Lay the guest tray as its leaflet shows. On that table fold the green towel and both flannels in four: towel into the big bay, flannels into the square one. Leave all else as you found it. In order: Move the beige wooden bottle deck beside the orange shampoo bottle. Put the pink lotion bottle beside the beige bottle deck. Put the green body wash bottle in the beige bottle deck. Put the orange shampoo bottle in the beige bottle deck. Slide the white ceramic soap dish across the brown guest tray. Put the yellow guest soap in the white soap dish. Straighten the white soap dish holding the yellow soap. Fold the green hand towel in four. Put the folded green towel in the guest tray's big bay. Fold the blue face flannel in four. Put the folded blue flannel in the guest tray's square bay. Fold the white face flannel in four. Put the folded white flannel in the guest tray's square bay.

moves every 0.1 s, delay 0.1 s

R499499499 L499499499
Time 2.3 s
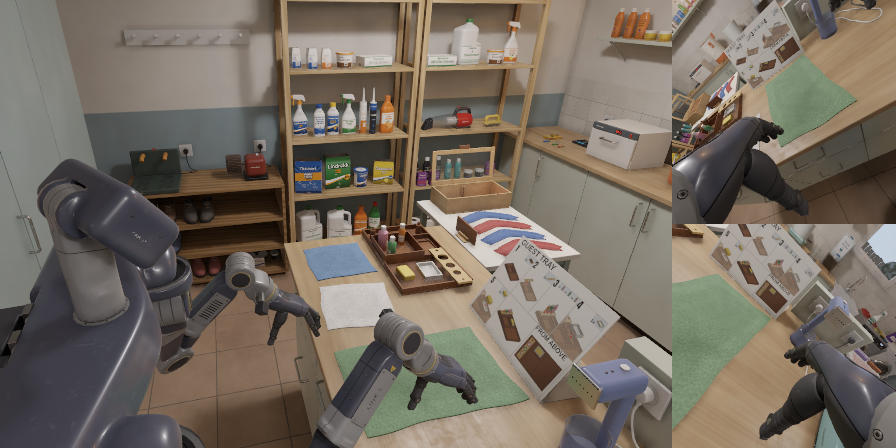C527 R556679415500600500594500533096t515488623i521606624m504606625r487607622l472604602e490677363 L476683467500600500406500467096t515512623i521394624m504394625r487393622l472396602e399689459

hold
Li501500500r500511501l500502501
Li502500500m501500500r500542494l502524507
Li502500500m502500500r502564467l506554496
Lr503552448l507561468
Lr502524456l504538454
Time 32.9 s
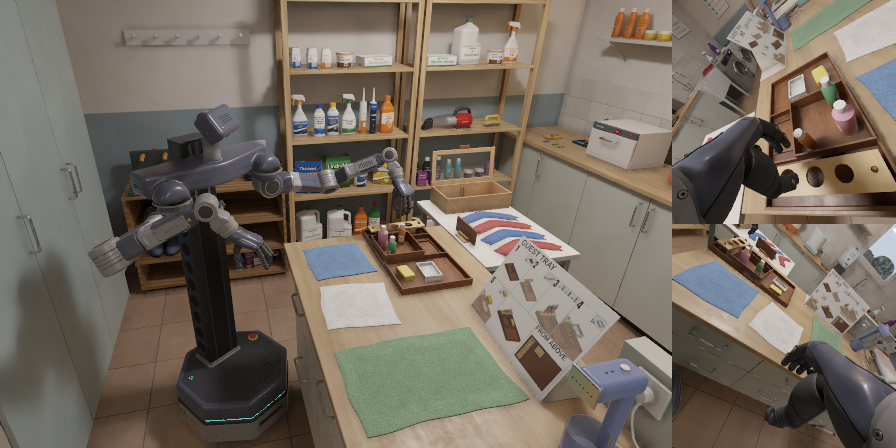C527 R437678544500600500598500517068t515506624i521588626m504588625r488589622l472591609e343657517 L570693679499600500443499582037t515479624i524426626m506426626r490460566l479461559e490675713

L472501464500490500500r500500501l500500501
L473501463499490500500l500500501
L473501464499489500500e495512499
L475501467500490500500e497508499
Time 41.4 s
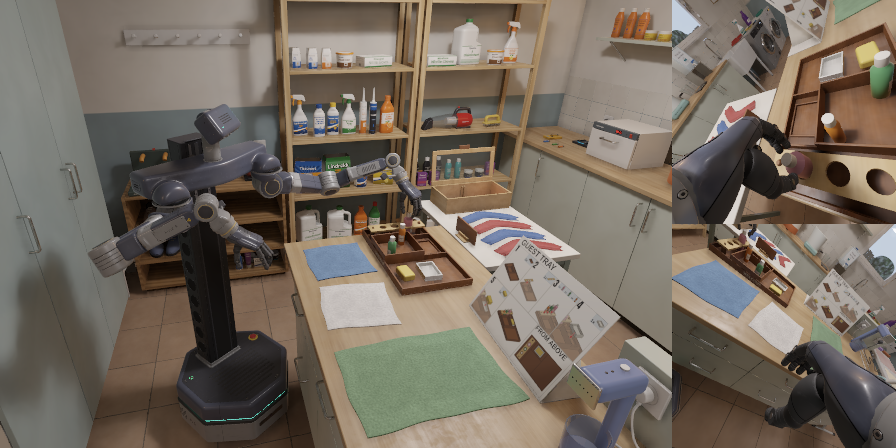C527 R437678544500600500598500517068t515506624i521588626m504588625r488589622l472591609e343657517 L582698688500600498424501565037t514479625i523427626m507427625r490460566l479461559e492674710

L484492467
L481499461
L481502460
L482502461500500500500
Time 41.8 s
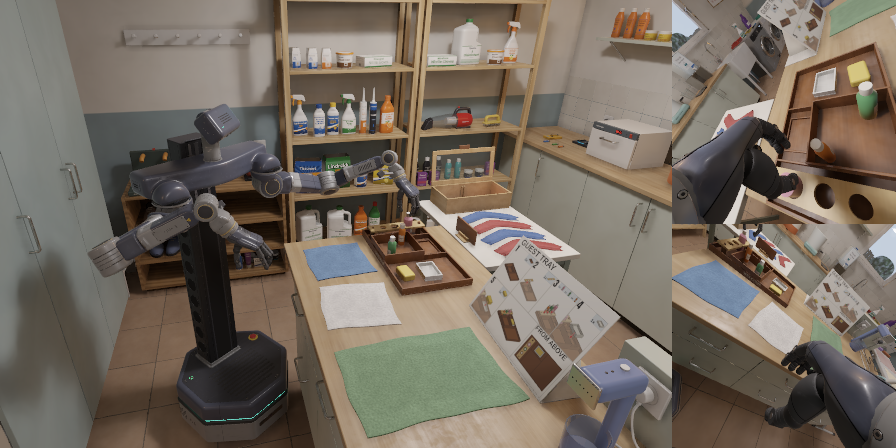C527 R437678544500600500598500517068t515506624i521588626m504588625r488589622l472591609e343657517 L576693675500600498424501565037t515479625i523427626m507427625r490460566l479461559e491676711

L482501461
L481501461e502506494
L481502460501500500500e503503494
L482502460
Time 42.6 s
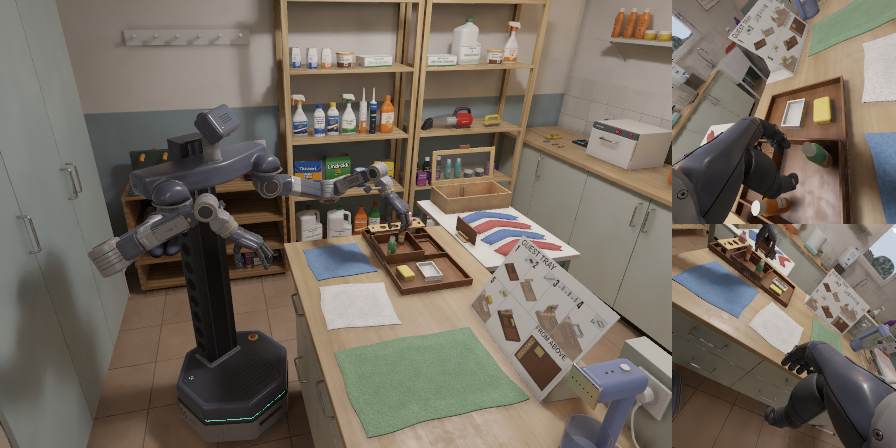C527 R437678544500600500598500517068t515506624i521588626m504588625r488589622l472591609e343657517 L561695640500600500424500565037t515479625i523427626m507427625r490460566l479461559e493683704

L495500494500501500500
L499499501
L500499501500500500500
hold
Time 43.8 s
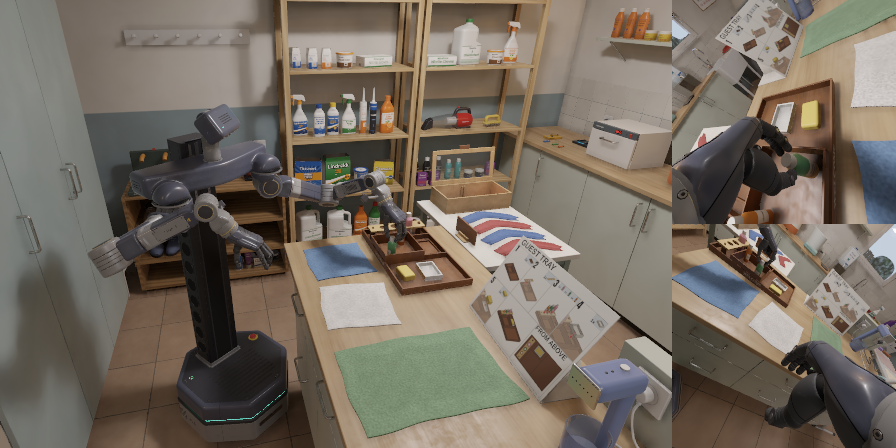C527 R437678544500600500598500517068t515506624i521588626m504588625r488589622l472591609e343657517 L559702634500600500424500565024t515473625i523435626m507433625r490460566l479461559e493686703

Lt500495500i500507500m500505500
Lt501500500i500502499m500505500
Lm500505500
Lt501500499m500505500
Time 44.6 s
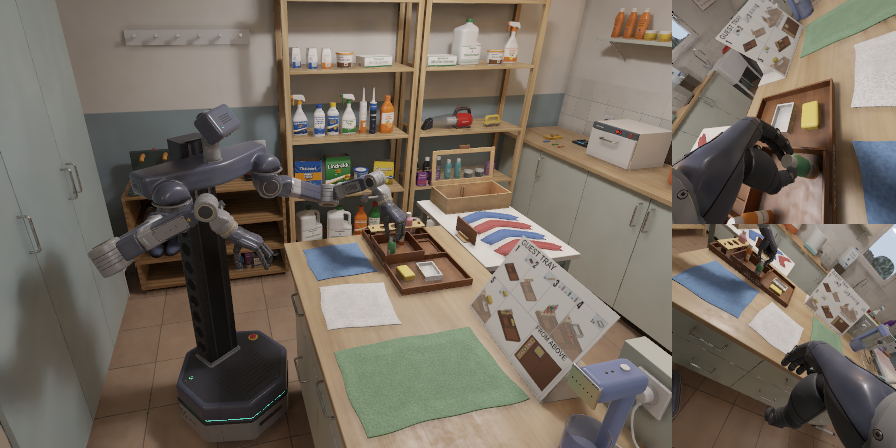C527 R437678544500600500598500517068t515506624i521588626m504588625r488589622l472591609e343657517 L559702634500600500424500565015t515471625i524440625m507441625r490460566l479461559e493686703

L499485501r500500497l501500497
L499470501t502488497m500506498r500500497l501499498
L499460505i498508497l501499498
L498460513t502487496r500500497l500500498e506476503
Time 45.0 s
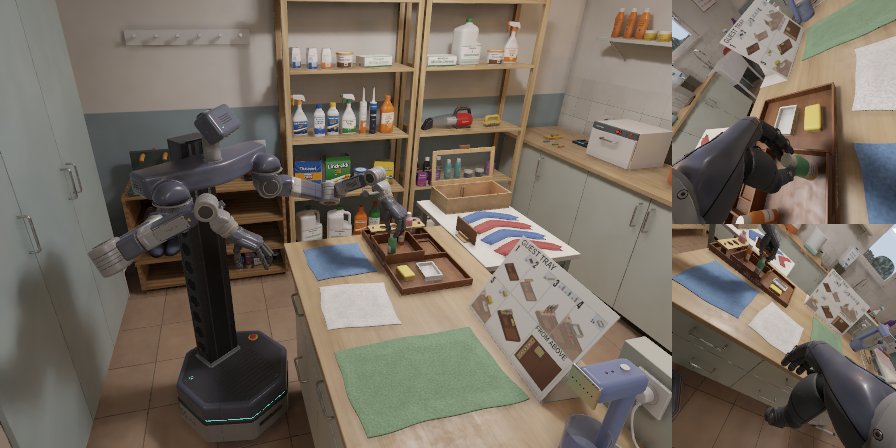C527 R437678544500600500598500517068t515506624i521588626m504588625r488589622l472591609e343657517 L559695634500600500424500565012t514469624i524440626m506442625r490460562l479460556e494683702

L498474528l500500498e497486513
L498490543r500499497l500500498e487500522
L499498550l500499498e485503523
L502500550
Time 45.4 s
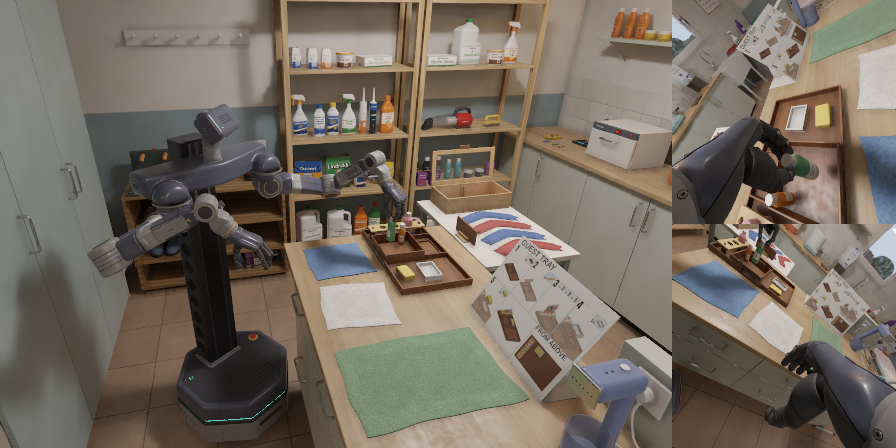C527 R437678544500600500598500517068t515506624i521588626m504588625r488589622l472591609e343657517 L558684646500600500424500565012t515469624i524440625m506442625r490460559l479460553e493677708

L506499548i498509497r500499498l500499499
L509499547
L513499547
L515500544r500499499e496491508
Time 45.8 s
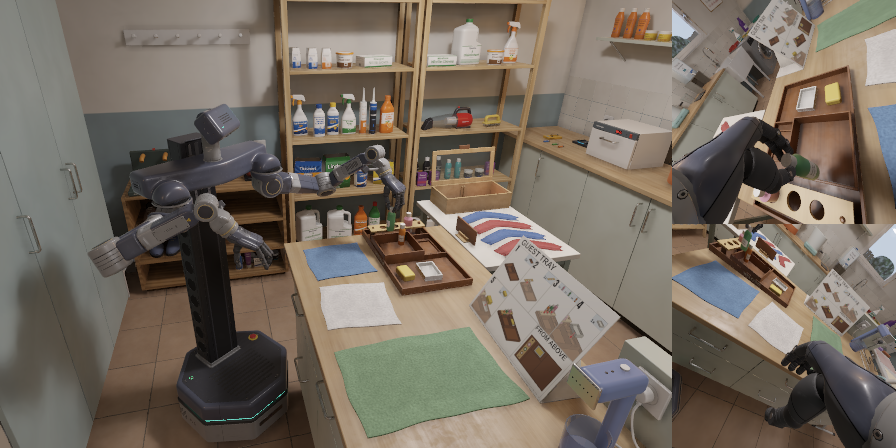C527 R437678544500600500598500517068t515506624i521588626m504588625r488589622l472591609e343657517 L561684668500600500424500565012t515469624i524440625m506442625r490459557l478459552e487678715

L512504535
L507508524
L503505511
hold
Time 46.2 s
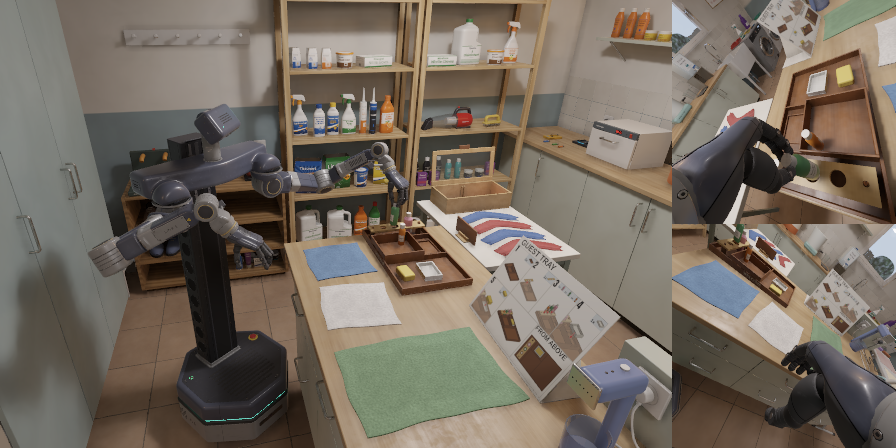C527 R437678544500600500598500517068t515506624i521588626m504588625r488589622l472591609e343657517 L567686684500600500424500565012t515469624i524440625m506442625r490458556l478459551e486676718

hold
hold
hold
L498500500499499499500
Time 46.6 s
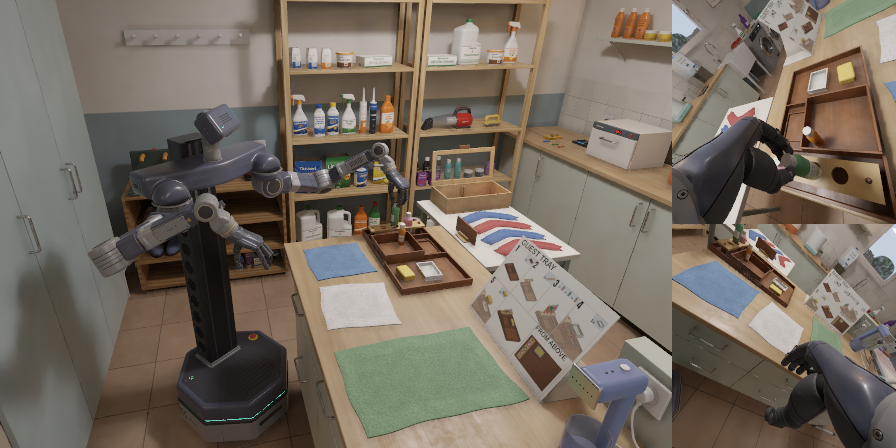C527 R437678544500600500598500517068t515506624i521588626m504588625r488589622l472591609e343657517 L567687684500600500424500565012t515469624i524440625m506442625r490458556l478459551e486676718

L498502499498499498500
L498504500
L498505500
L498506500
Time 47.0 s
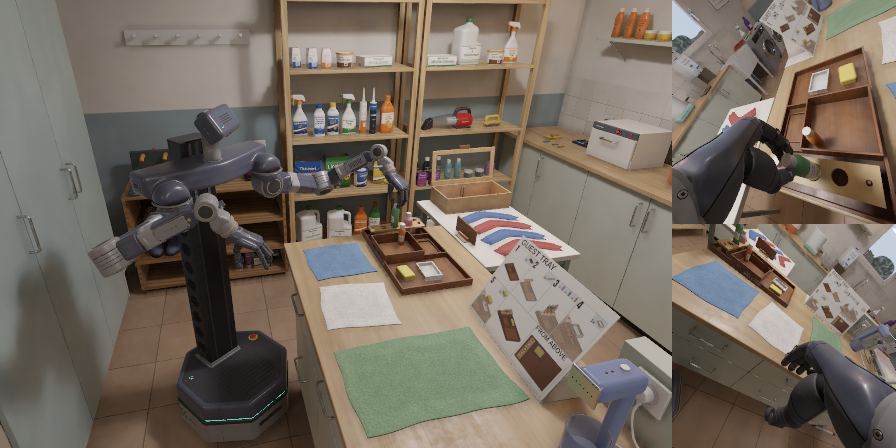C527 R437678544500600500598500517068t515506624i521588626m504588625r488589622l472591609e343657517 L567688684502600498424502564012t515469624i524440625m506442625r490458556l478459551e485678719

L499506499
L499503500
hold
L498499500
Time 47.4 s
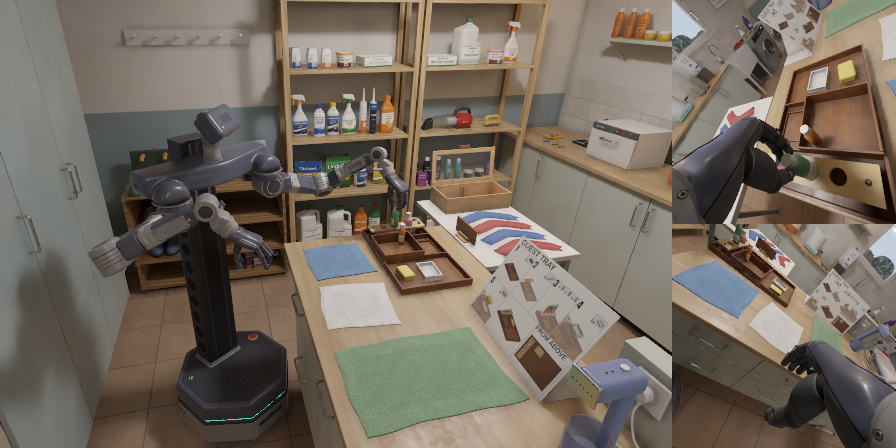C527 R437678544500600500598500517068t515506624i521588626m504588625r488589622l472591609e343657517 L567691684501600498424502565012t515469624i524440625m506442625r490458556l478459551e484680718

hold
L499501500
L499514500
L499526500
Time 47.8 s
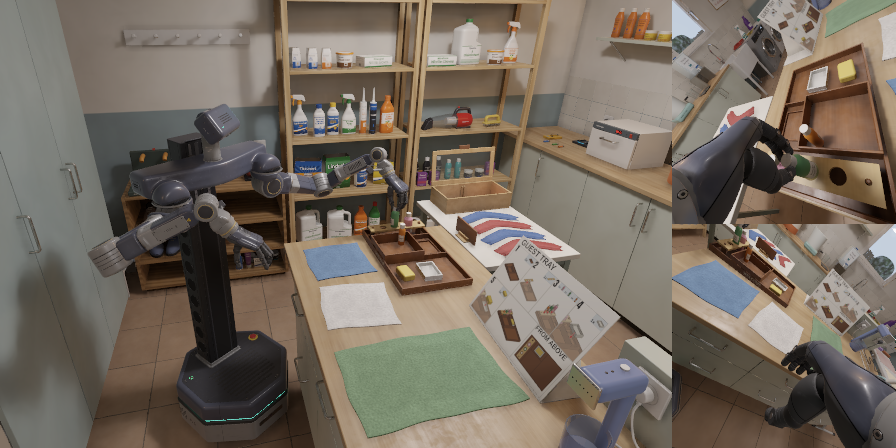C527 R437678544500600500598500517068t515506624i521588626m504588625r488589622l472591609e343657517 L567692684502600498424502564012t515469624i524440625m506442625r490458556l478459551e484680718

L499524500
L498515500t501490498i499507498m500504498
L498507500t500497499i500502499m500501499e496503502
Lt500501500i500499500m500499500
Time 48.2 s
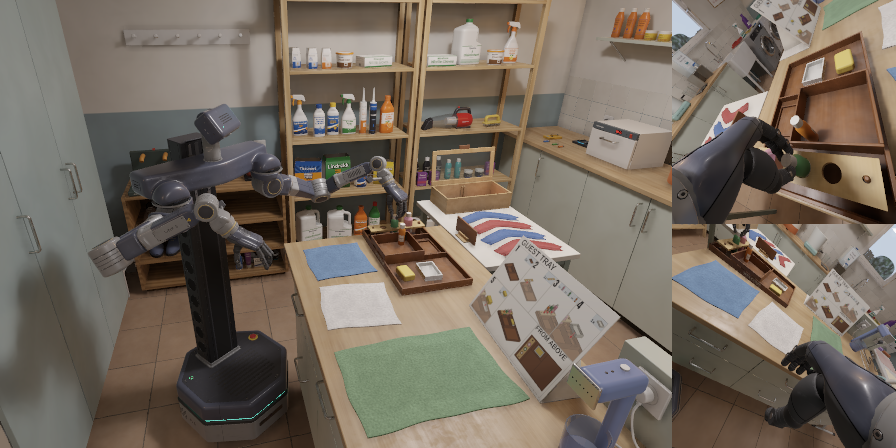C527 R437678544500600500598500517068t515506624i521588626m504588625r488589622l472591609e343657517 L567702684501600498424502565013t514469624i524440626m506442625r490458556l478459551e482687718

Lt500502500i500497500m500498500
L499500500t500503500i499496500m500497500
Lt500504500i500496500m500495500
Lt500509500i500489500m500486500r500500503l500501501
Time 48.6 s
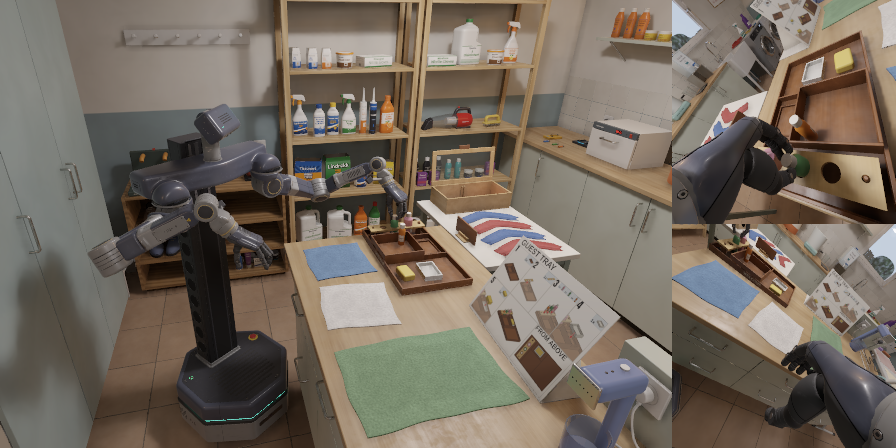C527 R437678544500600500598500517068t515506624i521588626m504588625r488589622l472591609e343657517 L567702684501600498424502565019t514472624i524437625m506440625r490458556l478459551e481686718

Lt501507500m500488500r500501504l501502505
Lr500502507l500501504
Ll500501503
Lr500500504l500500502
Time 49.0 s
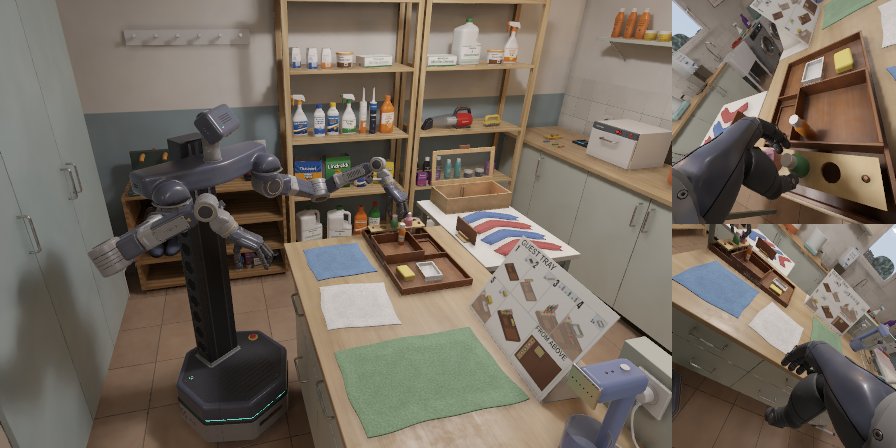C527 R437678544500600500598500517068t515506624i521588626m504588625r488589622l472591609e343657517 L567702684501600498424502565037t515479624i524427626m506427625r490459562l478460555e481686718

Lr500500502
Lr500500502l500500502
hold
Lr500500502l500500502
hold
Ll501500501
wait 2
L499485499
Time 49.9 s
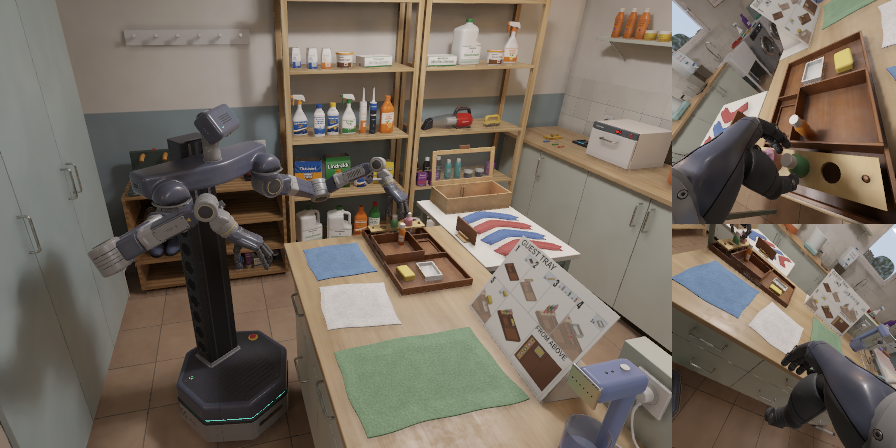C527 R437678544500600500598500517068t515506624i521588626m504588625r488589622l472591609e343657517 L567702684501600498424502565038t515480624i524427626m506427625r490460566l479460559e481686718

L500473496
L504480483
L509495468501501501500
L512505460
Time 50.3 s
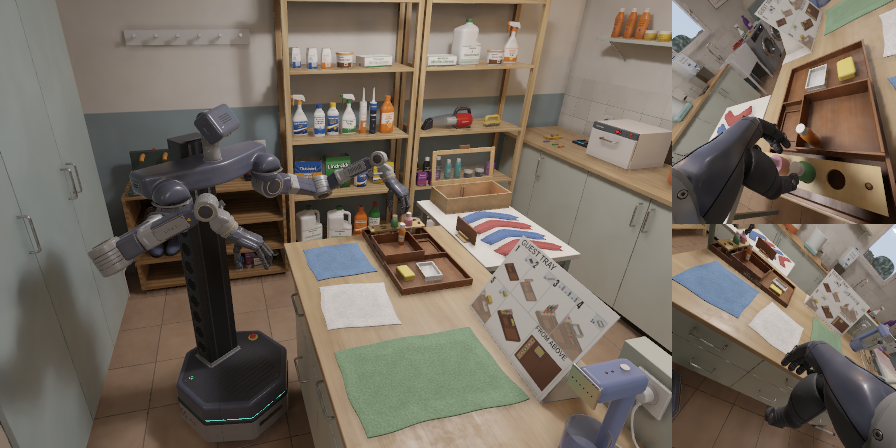C527 R437678544500600500598500517068t515506624i521588626m504588625r488589622l472591609e343657517 L568695681502600498424502564038t515480624i524427626m506427625r490460566l479460559e484682717

L512509461501500501500
L506506476e509497489
hold
hold
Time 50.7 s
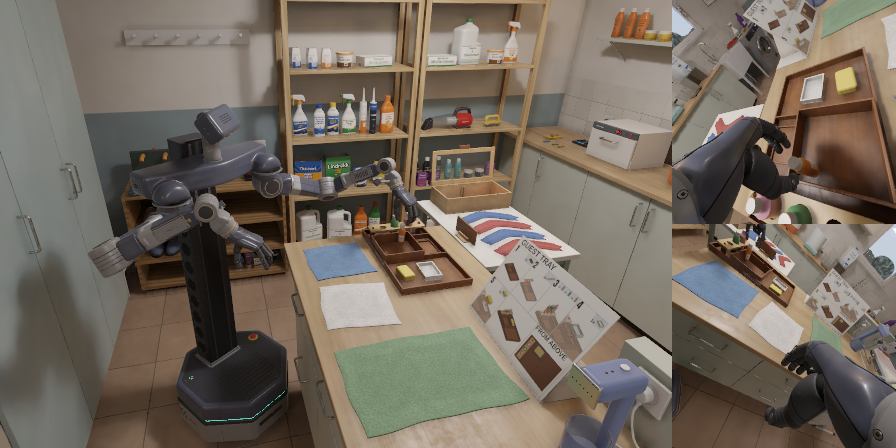C527 R437678544500600500598500517068t515506624i521588626m504588625r488589622l472591609e343657517 L573698665499600500424500565038t515480624i524427626m506427625r490460566l479460559e491681710

hold
L499500500
hold
hold
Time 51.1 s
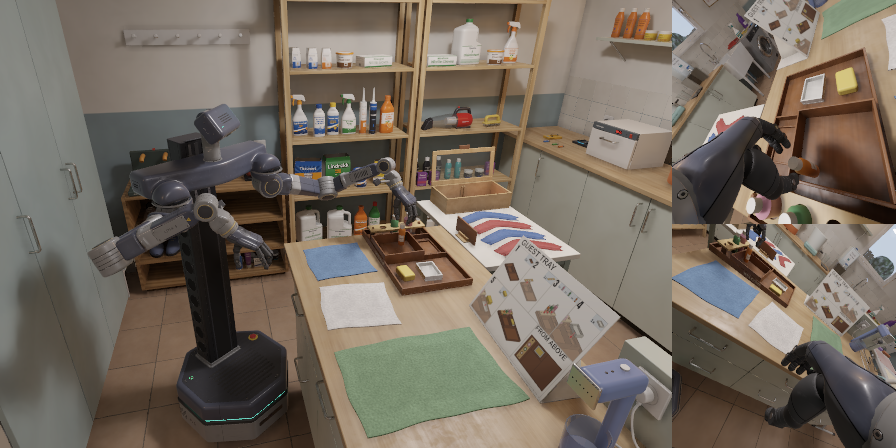C527 R437678544500600500598500517068t515506624i521588626m504588625r488589622l472591609e343657517 L573697666500600500424500565038t515480624i524427626m506427625r490460566l479460559e490681710

hold
L499506500
L499512500501500499500t500495500i500505500m500504500
L499513500i500506500
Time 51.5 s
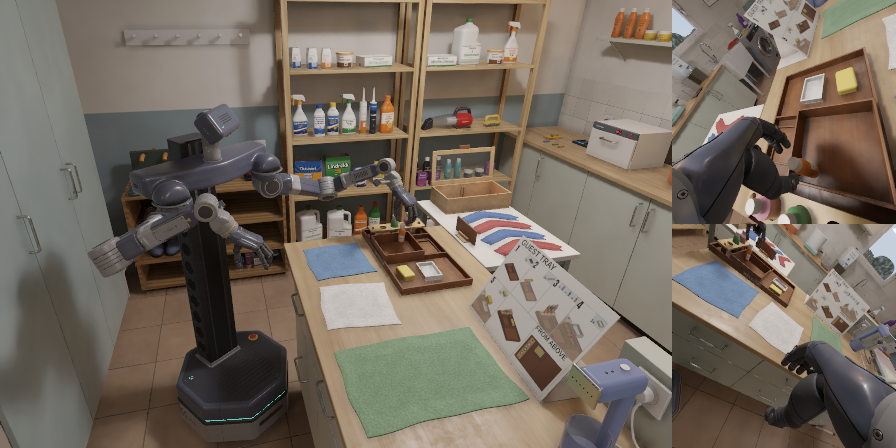C527 R437678544500600500598500517068t515506624i521588626m504588625r488589622l472591609e343657517 L573699666500600500424500565038t515480624i524427626m506427625r490460566l479460559e490682710

L498509500500500500500t500495500i500506500m500504500
L498505500t500496500i500506500m500505500
Lt500496500i500506500
Lt500496500i500506500m500505500
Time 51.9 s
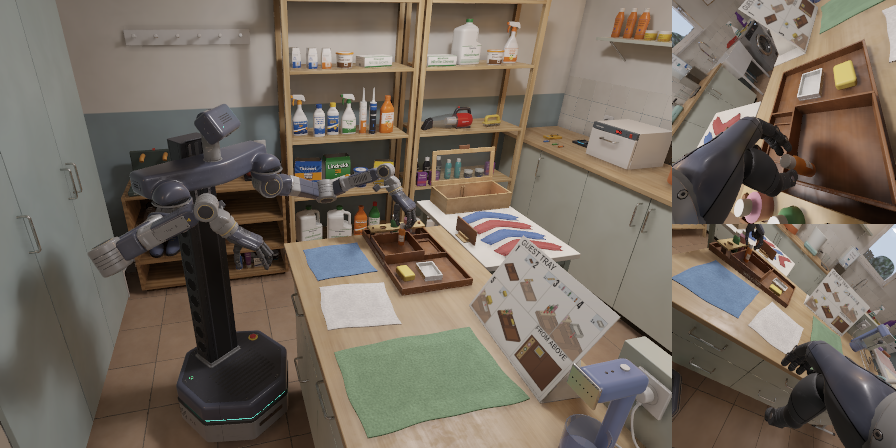C527 R437678544500600500598500517068t515506624i521588626m504588625r488589622l472591609e343657517 L573703665500600500424500565027t515474624i524434626m506432625r490460566l479460559e489684710

Lt500495500i500506500m500505500
Lt500495500i500506500m500505500
Lt500498500i500506500m500505500
Lt500501499i499501499m500505500
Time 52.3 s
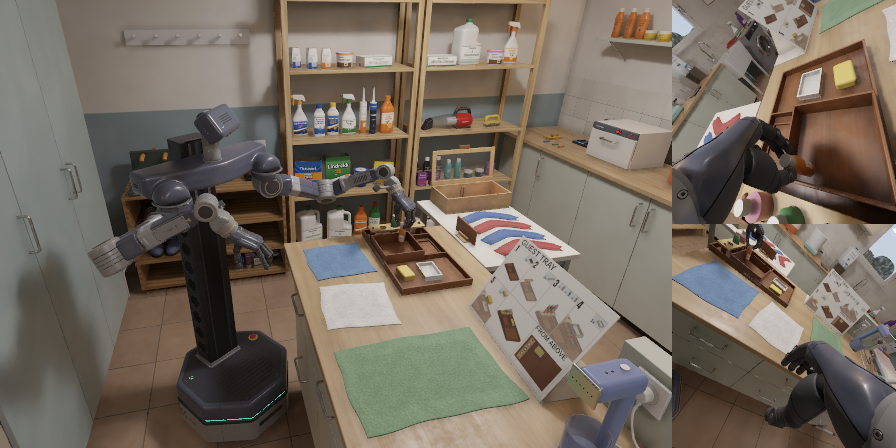C527 R437678544500600500598500517068t515506624i521588626m504588625r488589622l472591609e343657517 L573703665500600500424500565016t515470625i524440626m506438625r490460566l479460559e489684710

Lt500496499i499503499m500501500
Lt501489497i499504498m500501499r500500498l500500499
Lt501486497i499506498m500501498r500500497l500500497
L499497500t501488497m500503498
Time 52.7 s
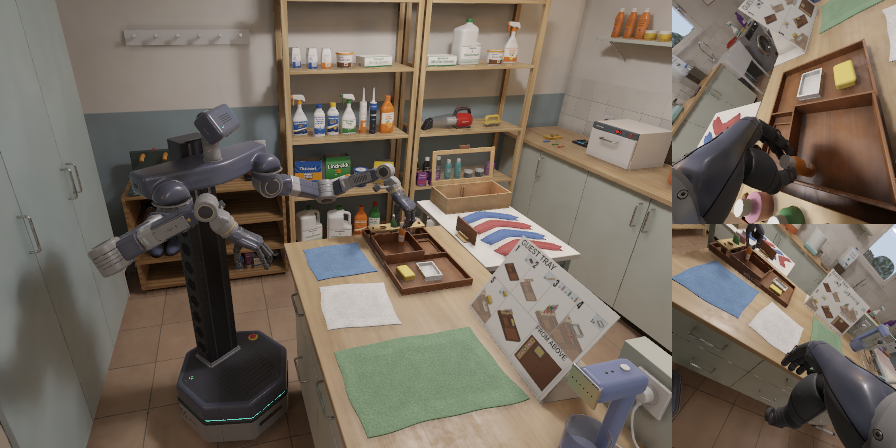C527 R437678544500600500598500517068t515506624i521588626m504588625r488589622l472591609e343657517 L573703665500600500424500565014t515470624i524442626m506440626r490460566l479460559e489684710

L499486500t501490498m500504498r500500497
L499473500i499507498r500500497l501499498
L497463501l501499498
L494460504t502489497r500500497l501499498e505477503
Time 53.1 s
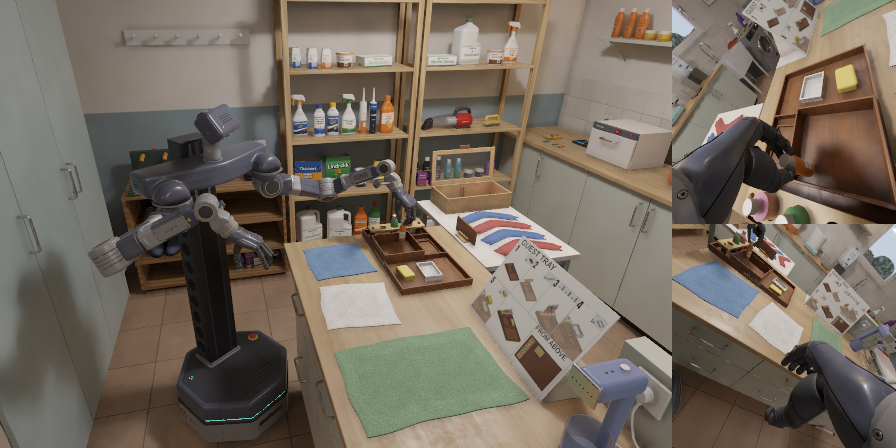C527 R437678544500600500598500517068t515506624i521588626m504588625r488589622l472591609e343657517 L573698666500600500424500565013t515469625i524442626m506439625r490460562l479460556e490681710

L483472513m500505498l500500498e495487513
L471487522t502487496i498507498r499500497l500500498
L465495527t502486496m499506498l500500498
L466499527i498508497r500499498l500499498
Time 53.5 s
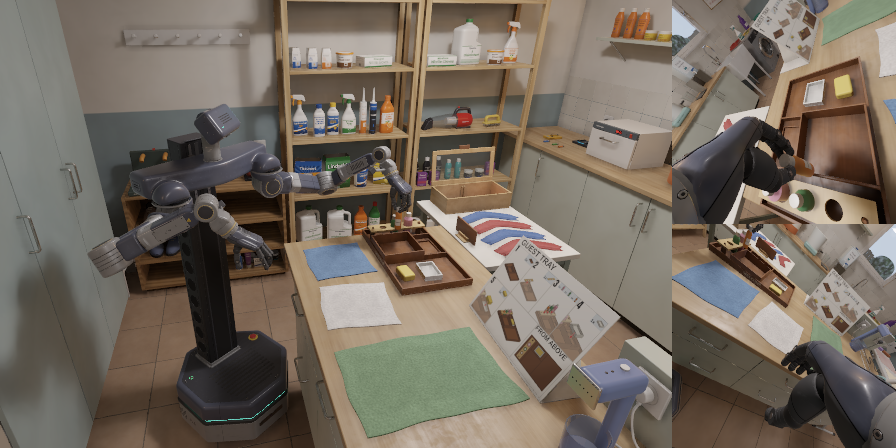C527 R437678544500600500598500517068t515506624i521588626m504588625r488589622l472591609e343657517 L566686671501600500424500565013t515468624i525442626m507439625r490460559l479459553e488677715

L474504520t502487496r500499498
L483508512
L491506506
Lr500499499
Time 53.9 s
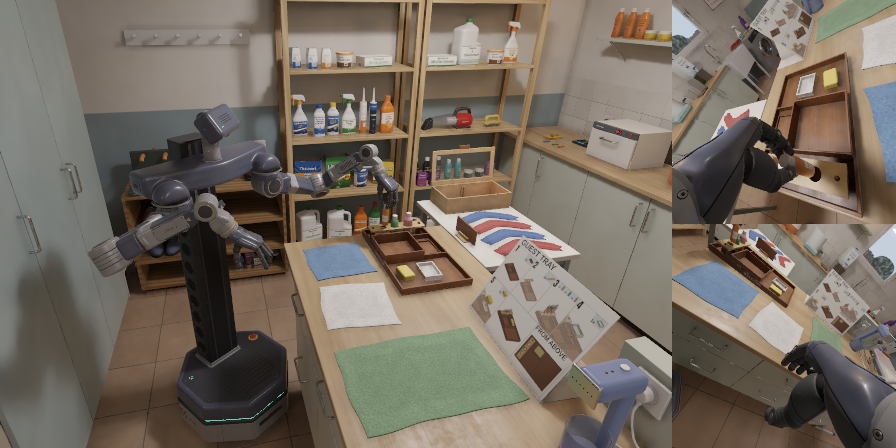C527 R437678544500600500598500517068t515506624i521588626m504588625r488589622l472591609e343657517 L555688680501600500424500565012t515468624i524442626m506439625r490459557l479458551e480683721

hold
hold
L497500501499500500500
L495502501
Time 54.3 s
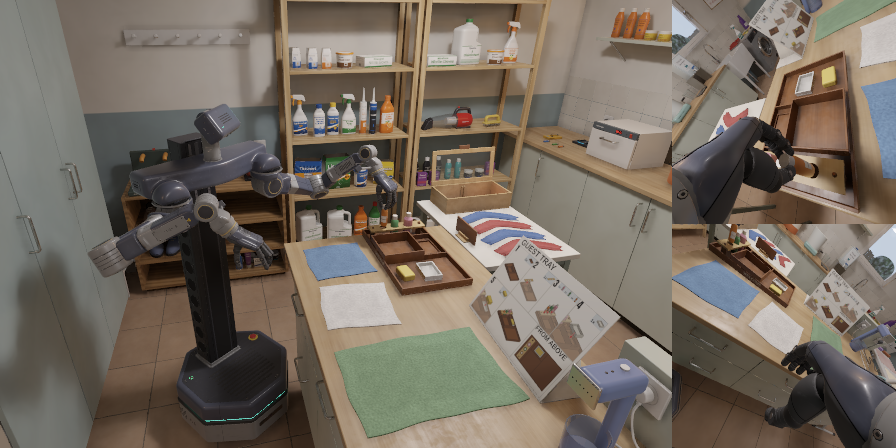C527 R437678544500600500598500517068t515506624i521588626m504588625r488589622l472591609e343657517 L554688680500600500424500565012t515468624i524442626m506439625r490458556l479458551e479684722

L496505501499500500500
L498506500
L499507500e497503501
L499507500e496503502
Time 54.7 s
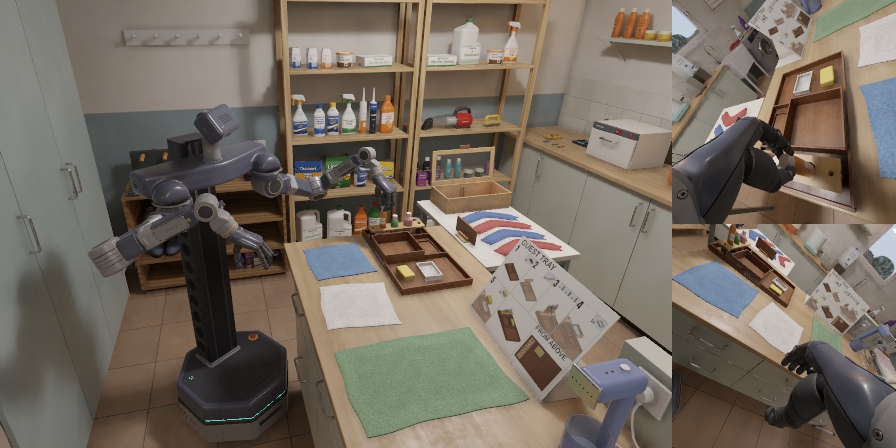C527 R437678544500600500598500517068t515506624i521588626m504588625r488589622l472591609e343657517 L553691681500600499424501565012t515468624i524442626m506439625r490458556l479458551e478686722

L499504500
hold
hold
L498514500
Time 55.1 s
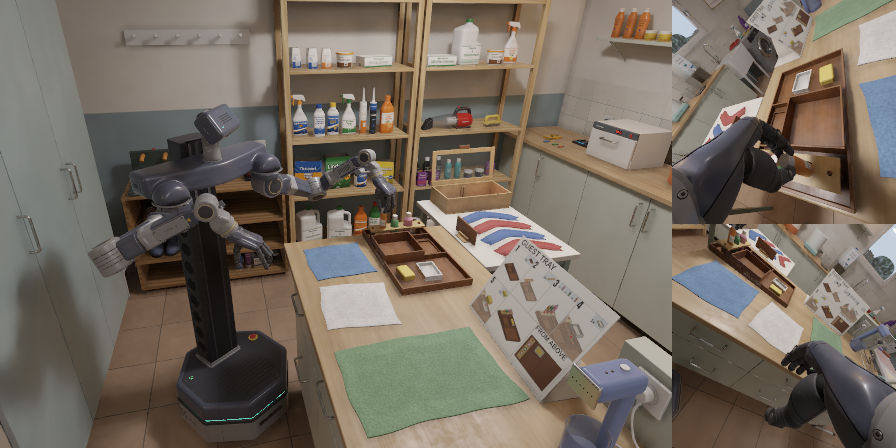C527 R437678544500600500598500517068t515506624i521588626m504588625r488589622l472591609e343657517 L553693681500600499424501565012t515468624i524442626m506439625r490458556l479458551e477687722

L498527500
L499525500
L499515501t502490497i498506498m500505498r500499500
L499507500t501497499i499502499m500502499
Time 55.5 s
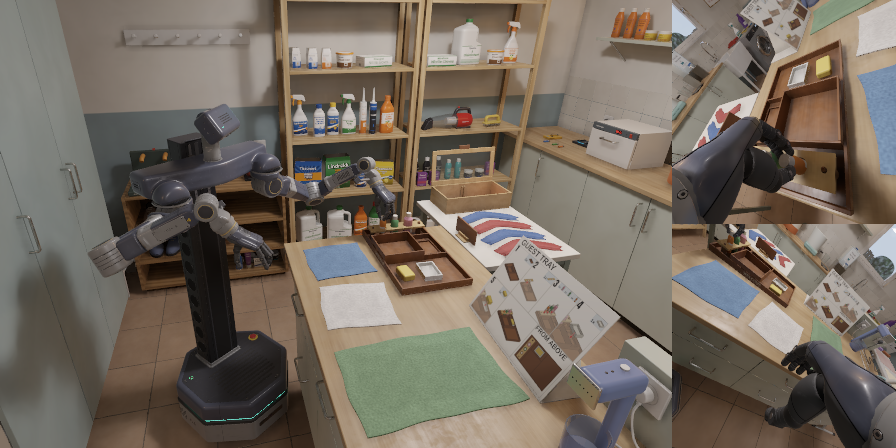C527 R437678544500600500598500517068t515506624i521588626m504588625r488589622l472591609e343657517 L553702681500600499424501565012t515468624i524442626m506439625r490458556l479458551e474692721

Lt500501500i500499500m500499500r500501500
Lt500502500i500498500m500497500r500501500
Lt500503500i500497500m500496500
Lt500504500i500496500m500496500
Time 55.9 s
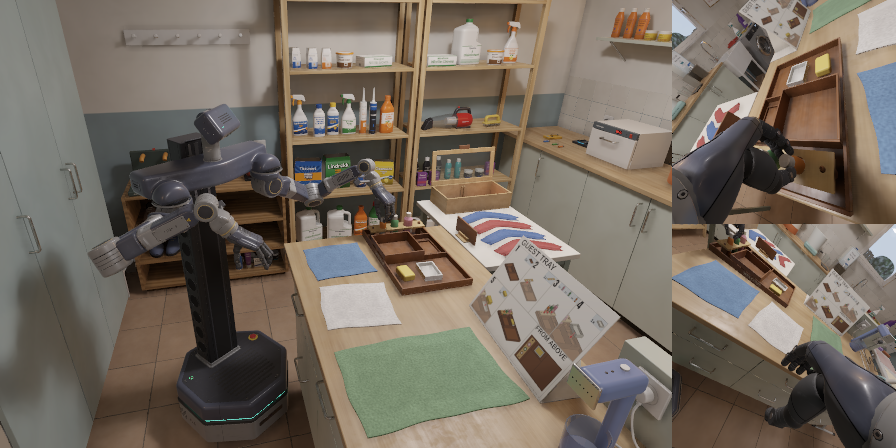C527 R437678544500600500598500517068t515506624i521588626m504588625r488589622l472591609e343657517 L553703681500600499424501565017t515471624i524440626m506437625r490459556l479458551e473694721

Lt500510500i500487500m500490500r500501504l500501501
Lt500507500l500502505
Lm501494500r500501507l500501504
Ll500501503
